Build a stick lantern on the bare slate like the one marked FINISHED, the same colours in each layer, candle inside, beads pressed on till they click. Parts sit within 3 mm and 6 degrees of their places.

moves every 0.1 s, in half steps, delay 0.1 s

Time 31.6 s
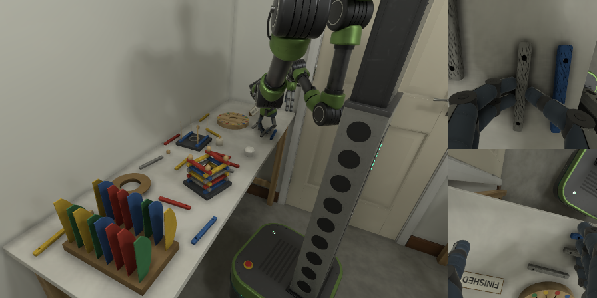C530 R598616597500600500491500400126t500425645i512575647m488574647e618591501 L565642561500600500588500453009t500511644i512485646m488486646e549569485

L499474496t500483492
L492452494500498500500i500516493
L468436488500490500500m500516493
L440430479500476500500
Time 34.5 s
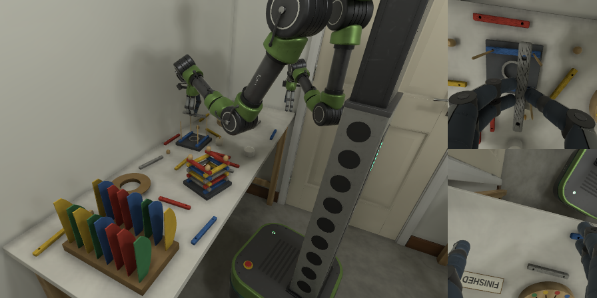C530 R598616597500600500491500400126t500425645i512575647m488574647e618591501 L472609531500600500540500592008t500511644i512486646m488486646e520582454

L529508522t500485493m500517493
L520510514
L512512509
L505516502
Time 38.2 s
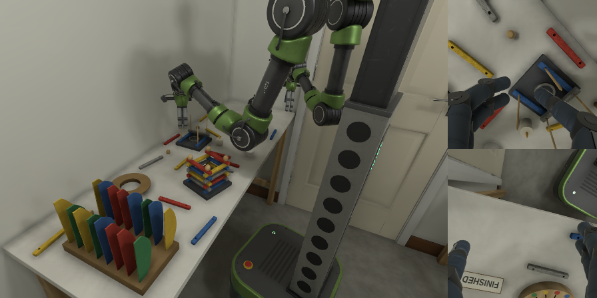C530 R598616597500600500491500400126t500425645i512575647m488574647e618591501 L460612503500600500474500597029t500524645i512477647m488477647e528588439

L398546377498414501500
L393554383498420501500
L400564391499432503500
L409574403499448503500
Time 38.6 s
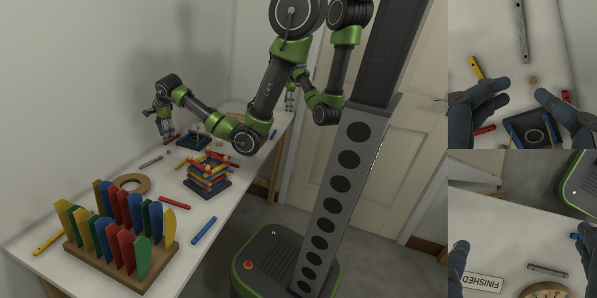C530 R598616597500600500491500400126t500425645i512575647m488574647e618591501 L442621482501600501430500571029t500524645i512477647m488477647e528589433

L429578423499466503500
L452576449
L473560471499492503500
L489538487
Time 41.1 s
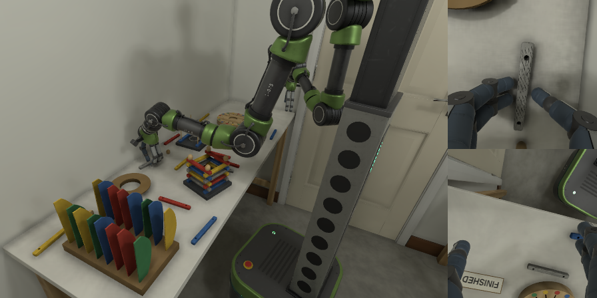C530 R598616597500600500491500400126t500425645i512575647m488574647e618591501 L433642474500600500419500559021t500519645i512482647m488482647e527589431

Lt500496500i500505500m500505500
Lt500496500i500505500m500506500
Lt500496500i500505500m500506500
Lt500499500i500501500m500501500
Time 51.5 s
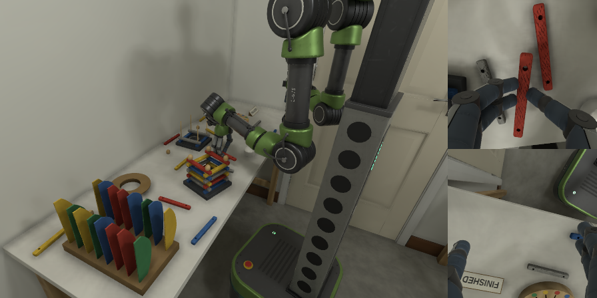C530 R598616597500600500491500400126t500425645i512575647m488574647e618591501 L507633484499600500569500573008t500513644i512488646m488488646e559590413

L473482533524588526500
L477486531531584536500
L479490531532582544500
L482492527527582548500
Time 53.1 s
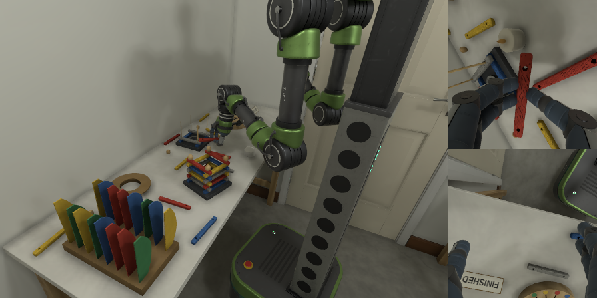C530 R598616597500600500491500400126t500425645i512575647m488574647e618591501 L499626501471582550521556420008t500513644i512488646m488488646e553591414

L511482513459586535500t500483493i500516493m500517493
L511480513456584532500
L511478513453584529500
L510476516449584524500
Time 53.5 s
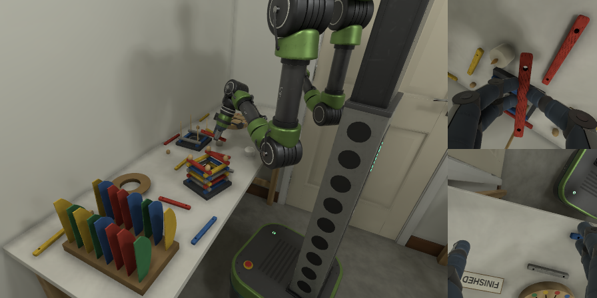C530 R598616597500600500491500400126t500425645i512575647m488574647e618591501 L500624503477587544471537412008t500513644i512488646m488488646e551591417

L506472517445582519500
L500468519442582510500
L492466520441580500500
L484464520443580488500
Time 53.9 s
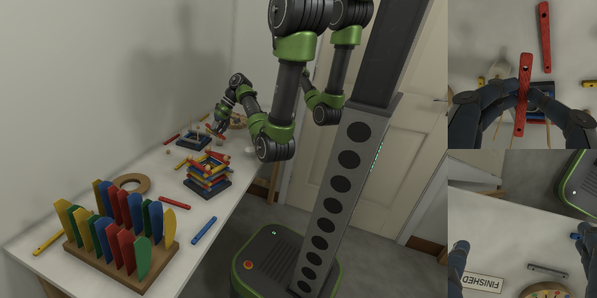C530 R598616597500600500491500400126t500425645i512575647m488574647e618591501 L501620506484595526431508428008t500513645i512488646m488488646e547591425

L476464521447580480500
L471466521461584484500
L470468517476592491500
L469472515490598497500
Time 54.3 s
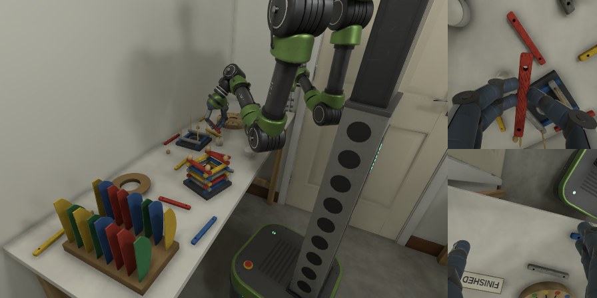C530 R598616597500600500491500400126t500425645i512575647m488574647e618591501 L497614510500600501405500470008t500513645i512488646m488488646e542590439

L467472514498600501500
L463474515501594502500
L461478516501584502500
L459486516501564502500
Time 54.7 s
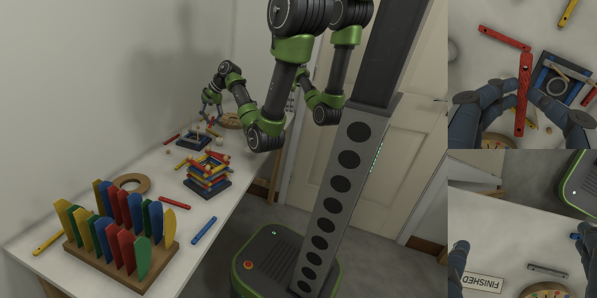C530 R598616597500600500491500400126t500425645i512575647m488574647e618591501 L492611512501600500401501516008t500513645i512488646m488488646e542590438

L461492516501542502500
L472496512501524502500
hold
hold
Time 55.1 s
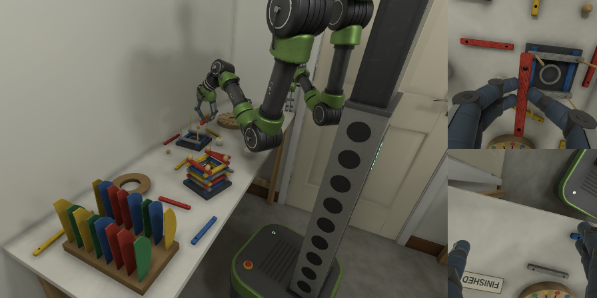C530 R598616597500600500491500400126t500425645i512575647m488574647e618591501 L487609515500600500408500539008t500513645i512488646m488488646e540590439

hold
L499498498
hold
L497500499
L490500501
L480500503
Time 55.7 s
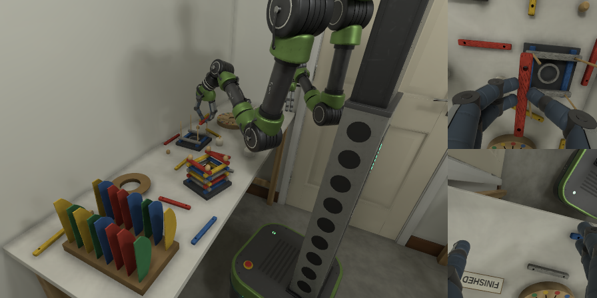C530 R598616597500600500491500400126t500425645i512575647m488574647e618591501 L486609515500600500408500540008t500513645i512488646m488488646e539590439

L474502505
L474504505
L484506503
L492510501
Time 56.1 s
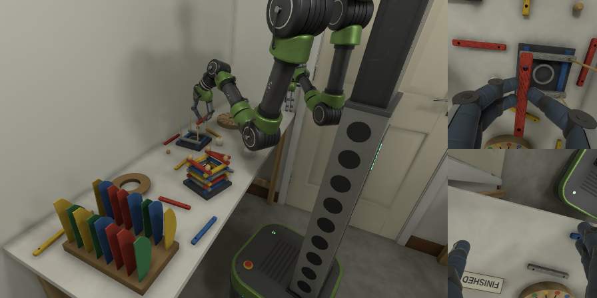C530 R598616597500600500491500400126t500425645i512575647m488574647e618591501 L483610516500600500408500540008t500513645i512488646m488488646e538589441

L497514499
L499522498
L499538498
L501554497
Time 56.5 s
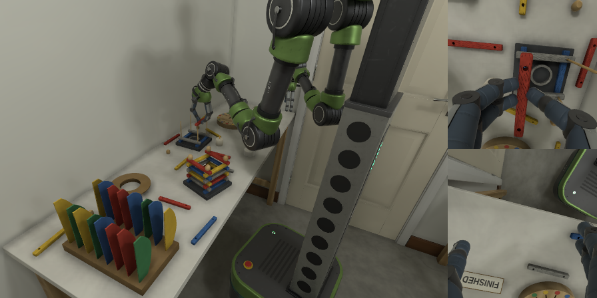C530 R598616597500600500491500400126t500425645i512575647m488574647e618591501 L482612516500600500408500540008t500513645i512488646m488488646e538589440

L501566497
L501572497
L501572497
L501570497
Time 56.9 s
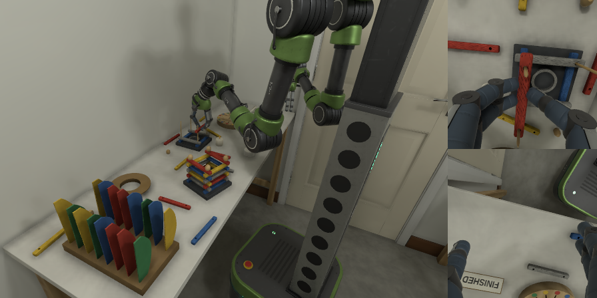C530 R598616597500600500491500400126t500425645i512575647m488574647e618591501 L481621516500600500408500540008t500513645i512488646m488488646e539590438

L501556497
L501540497
hold
hold
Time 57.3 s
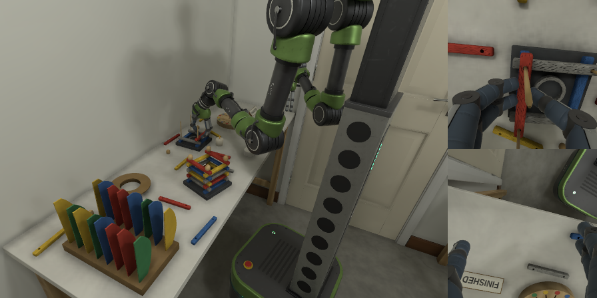C530 R598616597500600500491500400126t500425645i512575647m488574647e618591501 L482631516500600500408500540008t500514645i512488646m488488646e540590436

hold
hold
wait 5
Lt500491497i500508497m500509497
Lt500499500i500501500m500501500
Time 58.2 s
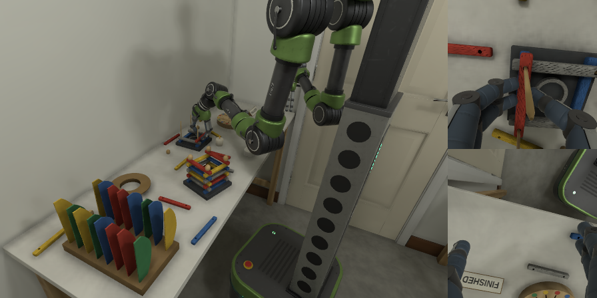C530 R598616597500600500491500400126t500425645i512575647m488574647e618591501 L482632516500600500408500540008t500514645i512488646m488488646e541590435

Lt500501500i500498500m500499500
Lt500502500i500497500m500497500
Lt500503499i500496499m500496499
Lt500503500i500497500
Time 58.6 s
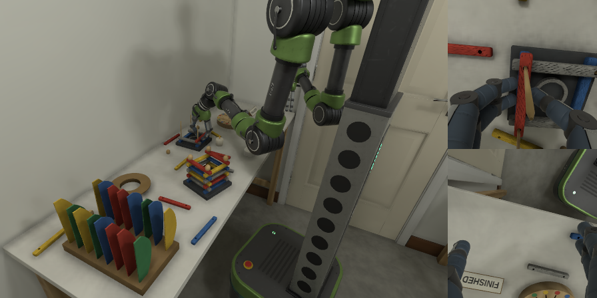C530 R598616597500600500491500400126t500425645i512575647m488574647e618591501 L482632516500600500408500540014t500516645i512485646m488486647e541590436

Li500497500m500496500
hold
L501486497t500501500i500498500
L499460498t500501500
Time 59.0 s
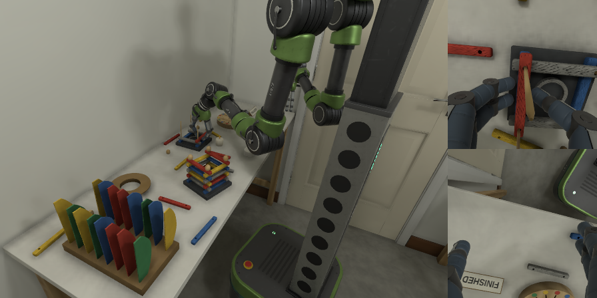C530 R598616597500600500491500400126t500425645i512575647m488574647e618591501 L482632516500600500408500540019t500519645i512482646m488482646e541590435

L499426496500498500500t500501500
L499392492500490500500
L496374470500480500500t500505500i500496500m500495500
L491374438499468498500
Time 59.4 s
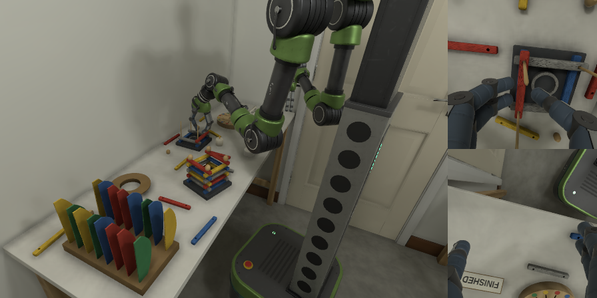C530 R598616597500600500491500400126t500425645i512575647m488574647e618591501 L481618515500600500407500536023t500520645i512481646m488481647e539590438

L482388400499456498500
L476410371499448498500
L471434349500440500500
L467454338500434500500i500499500
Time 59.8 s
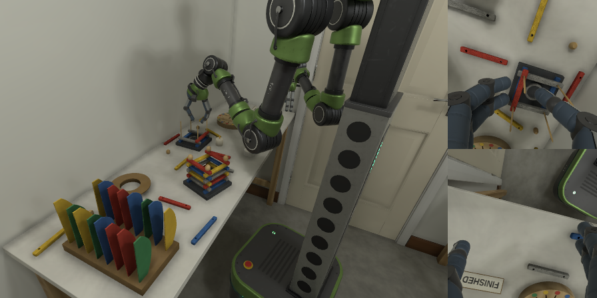C530 R598616597500600500491500400126t500425645i512575647m488574647e618591501 L478602498500600501401500511030t500524645i512478646m488477647e539590435

L465472332498430501500
L463484328497426499500
L465498328497424499500
L469510326498422501500
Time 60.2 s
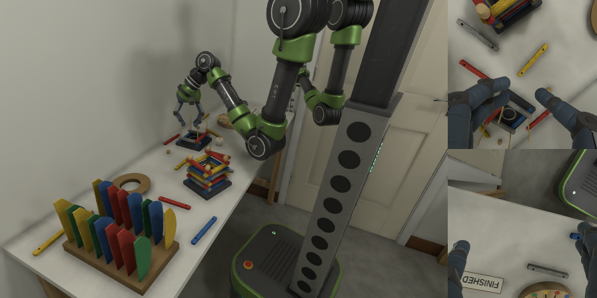C530 R598616597500600500491500400126t500425645i512575647m488574647e618591501 L472599475500600501403501478030t500524645i512477646m488477647e541591430

L476522328498422501500
L482534328498424501500
L491546329498426501500
L499556333498428501500
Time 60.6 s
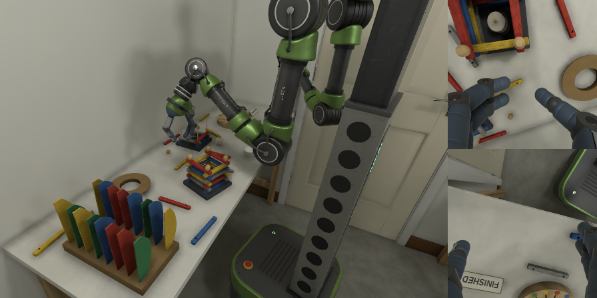C530 R598616597500600500491500400126t500425645i512575647m488574647e618591501 L468603445500600501423501436030t500524645i512477646m488477647e548591423

L505572339497432499500
L509588349497438499500
L511604369497446499500
L512618396496454501500
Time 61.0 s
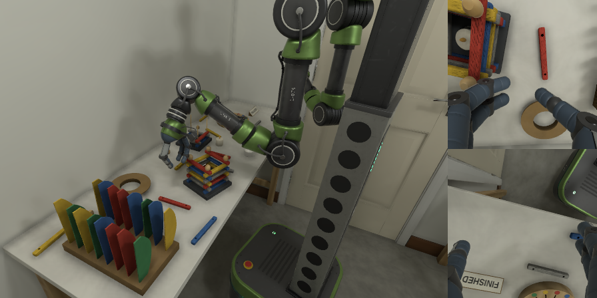C530 R598616597500600500491500400126t500425645i512575647m488574647e618591501 L468613424501600501447502415030t500524645i512477646m488477647e554591422

L511618428496464501500
L508606457
L505578479
L503546490
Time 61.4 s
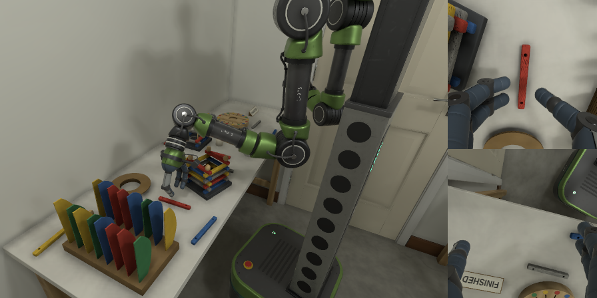C530 R598616597500600500491500400126t500425645i512575647m488574647e618591501 L470631412500600500463500407030t500524645i512477646m488477647e560591422

hold
L501508497
hold
hold
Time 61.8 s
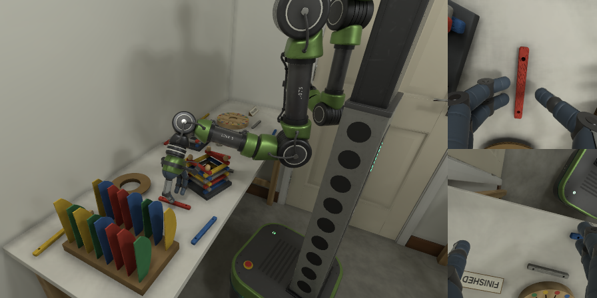C530 R598616597500600500491500400126t500425645i512575647m488574647e618591501 L470635412500600500464500407030t500524645i512477646m488477647e561590422

L502500499
hold
hold
hold
L503500501
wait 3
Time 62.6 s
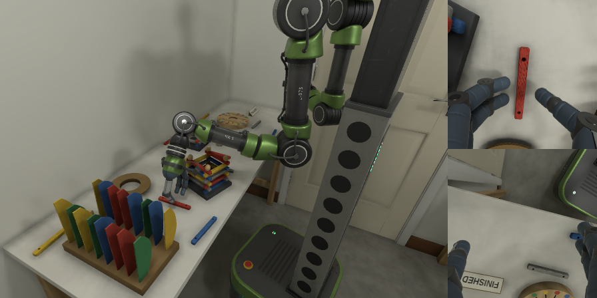C530 R598616597500600500491500400126t500425645i512575647m488574647e618591501 L470635412500600500464500407030t500524645i512477646m488477647e561590422

L496508501500498500500
L491516503
L489526504
L491532503503498501500
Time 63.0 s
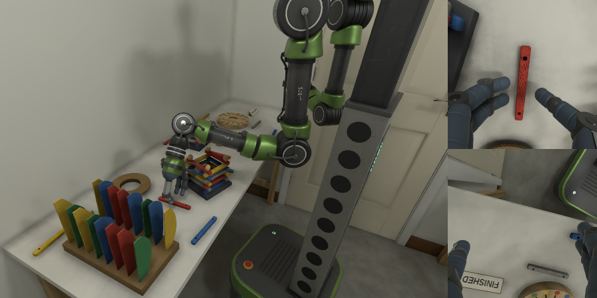C530 R598616597500600500491500400126t500425645i512575647m488574647e618591501 L469636412500600500464500407030t500524645i512477646m488477647e561591422

L496532501
L498528501t500497500i500504500m500504500
L499518498500500500500t500496500m500505500
L501510497t500496500i500504500m500505500
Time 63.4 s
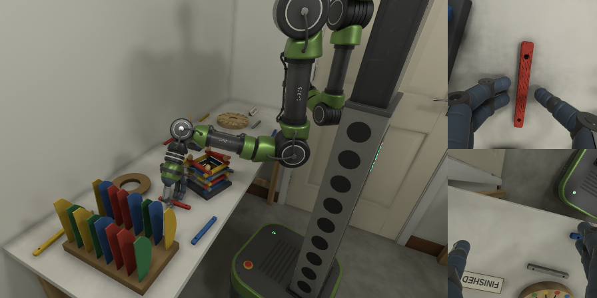C530 R598616597500600500491500400126t500425645i512575647m488574647e618591501 L468641413500600501465501406027t500523645i512479646m488478647e560591422

Lt500496500i500504500m500505500
Lt500496500i500504500m500505500
L502500499t500496500i500504500m500505500
Lt500496500i500504500m500505500
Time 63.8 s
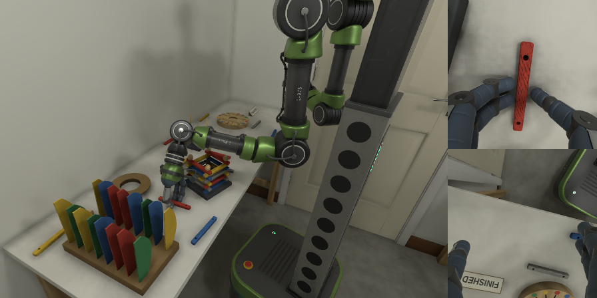C530 R598616597500600500491500400126t500425645i512575647m488574647e618591501 L468642413500600500465500406017t500518645i512483646m488484647e560591422

Lt500496500i500504500m500505500
Lt500496500i500504500m500505500
Lt500501500i500505500m500501500
Lt500493497i500505498m500506497
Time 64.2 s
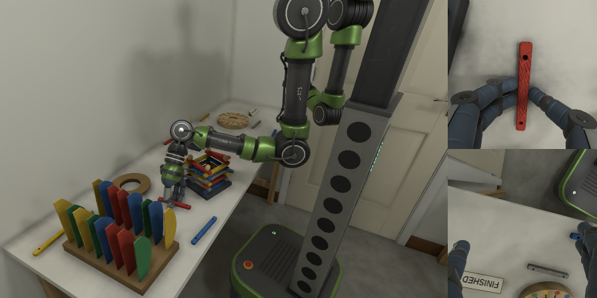C530 R598616597500600500491500400126t500425645i512575647m488574647e618591501 L468642413500600500465500406011t500515646i512486647m488487647e560591422

Lt500485493i500510495m500512494
L500496500t500478489i500514493m500516492
L501474502t500480490m500515493
L496446508t500481491
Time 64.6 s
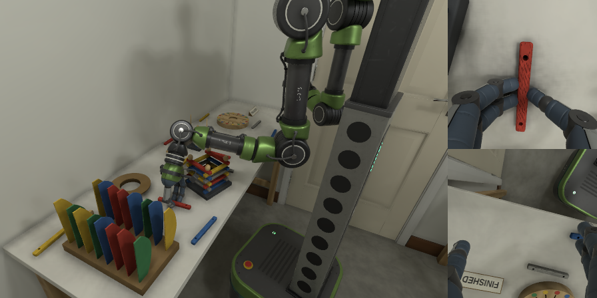C530 R598616597500600500491500400126t500425645i512575647m488574647e618591501 L468642413500600500465500406008t500513644i512488646m488489646e560591422

L490420531500508500500
L478402558500520500500m500516493
L470398591500534500500
L464402614500548500500
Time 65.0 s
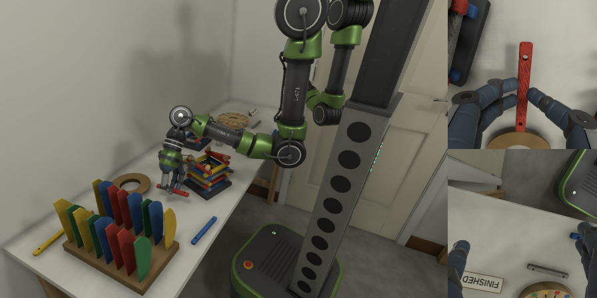C530 R598616597500600500491500400126t500425645i512575647m488574647e618591501 L466630418500600500460500408008t500513644i512488646m488489646e557591422

L463410631500558500500
L465418642502568499500
L469428648502576499500
L477436654502580499500
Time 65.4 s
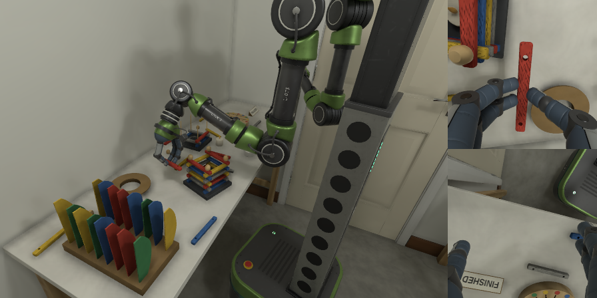C530 R598616597500600500491500400126t500425645i512575647m488574647e618591501 L460616439500600500433500426008t500513644i512488646m488489646e548591423

L485446658502584499500
L495456661502586499500
L504466664502586499500
L516476666503586501500
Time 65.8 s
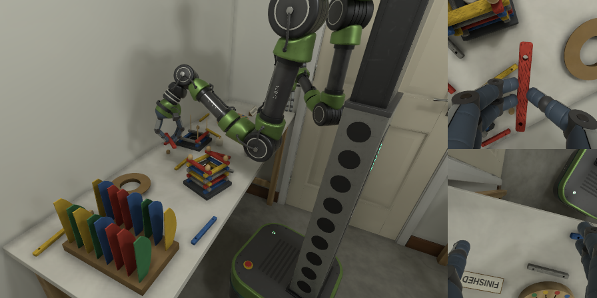C530 R598616597500600500491500400126t500425645i512575647m488574647e618591501 L457608464501600499407500463008t500513644i512488646m488489646e539591429

L526486667503582501500
L533494667503580501500
L536500665502574499500
L536504663502566499500
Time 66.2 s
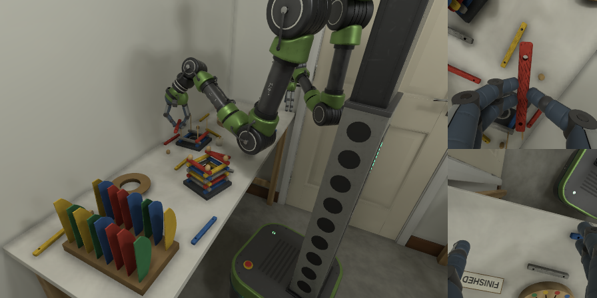C530 R598616597500600500491500400126t500425645i512575647m488574647e618591501 L461605494500600499401500513008t500513644i512488646m488489646e533589438

L531506656502554499500
L525510644502542499500
L517516615504526499500
L508522584
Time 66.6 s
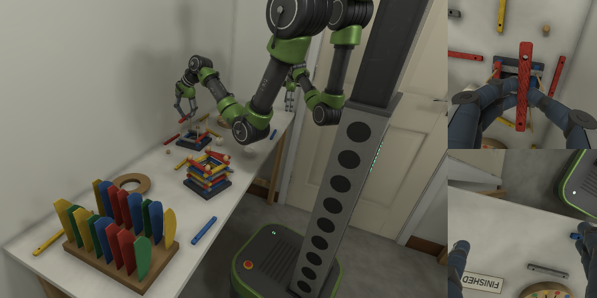C530 R598616597500600500491500400126t500425645i512575647m488574647e618591501 L465606515500600499407501536008t500513644i512488646m488489646e530587446

L504518549
hold
hold
Lt500482492i500515493
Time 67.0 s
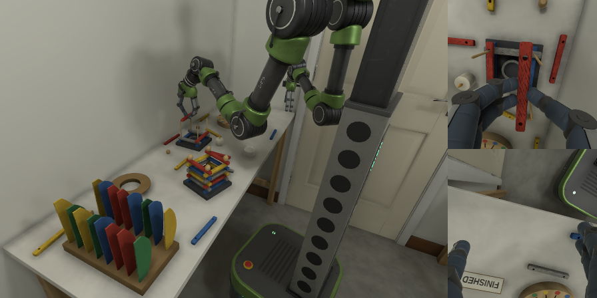C530 R598616597500600500491500400126t500425645i512575647m488574647e618591501 L466609524501600500408501539008t500513644i512488646m488489646e528585451

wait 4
L499498496
hold
hold
hold
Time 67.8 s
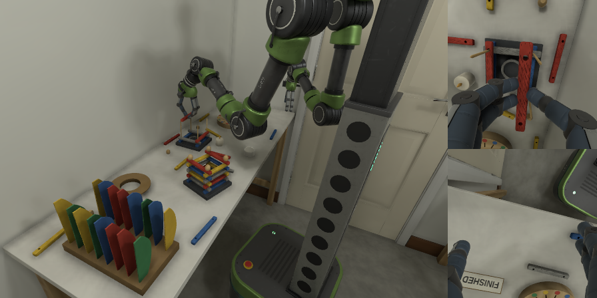C530 R598616597500600500491500400126t500425645i512575647m488574647e618591501 L466609524501600500408501539008t500513644i512488646m488489646e528585451

hold
L492500507500504500500
L485502518500506500500
L481504524500506500500
L482508521500506500500
